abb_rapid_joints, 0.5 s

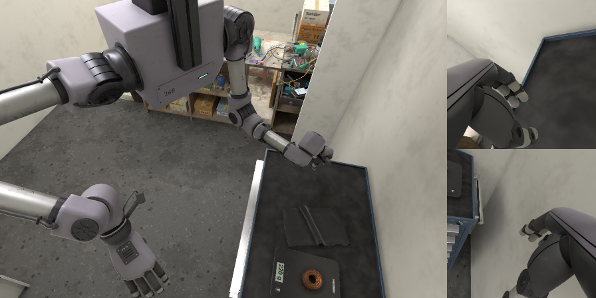R joints -25 105 129 -136 40 -109, 378 -353 258, 0 0 -100, 100 0 0, 96, tips 15 -12 123, 26 105 124, 5 106 125, -16 106 122, -40 102 103. L joints 3 2 93 -35 -92 82, 421 386 77, 0 0 -100, -9 -100 0, 40, tips 15 -19 124, 23 -74 125, 5 -75 125, -13 -75 122, -34 -76 109. Torso joints 709. Base. Camera 625 -323 928, -48 41 -77, 65 76 0
T_ROB_R: MoveAbsJ [-25.3,105.0,129.1,-136.1,40.1,-109.3], vmax, fine, tool0;
T_ROB_R: g_MoveTo 96.0;
T_ROB_R: Set_thumb [15.0,-12.0,123.1];
T_ROB_R: Set_index [25.9,105.4,124.4];
T_ROB_R: Set_middle [5.0,106.2,125.3];
T_ROB_R: Set_ring [-16.1,106.2,121.7];
T_ROB_R: Set_little [-39.7,102.0,103.2];
T_ROB_L: MoveAbsJ [3.3,1.6,93.1,-35.4,-91.9,82.0], vmax, fine, tool0;
T_ROB_L: g_MoveTo 40.3;
T_ROB_L: Set_thumb [14.8,-19.0,124.2];
T_ROB_L: Set_index [22.9,-74.2,125.3];
T_ROB_L: Set_middle [5.0,-74.5,125.1];
T_ROB_L: Set_ring [-13.3,-74.8,121.8];
T_ROB_L: Set_little [-34.1,-75.6,109.5];
Set_torso [709.1];
Set_base [0.0,0.0,0.0];

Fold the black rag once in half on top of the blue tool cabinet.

T_ROB_R: MoveAbsJ [-24.4,103.4,129.1,-135.1,41.2,-111.6], vmax, fine, tool0;
T_ROB_L: MoveAbsJ [3.5,1.7,92.9,-35.3,-91.9,82.0], vmax, fine, tool0;
T_ROB_L: Set_thumb [14.4,-19.4,124.1];
T_ROB_L: Set_index [23.2,-74.3,125.8];
T_ROB_L: Set_middle [5.0,-75.1,125.3];
T_ROB_L: Set_ring [-13.6,-74.6,121.7];
T_ROB_L: Set_little [-34.4,-75.4,109.5];
Set_base [-29.7,0.0,-17.0];
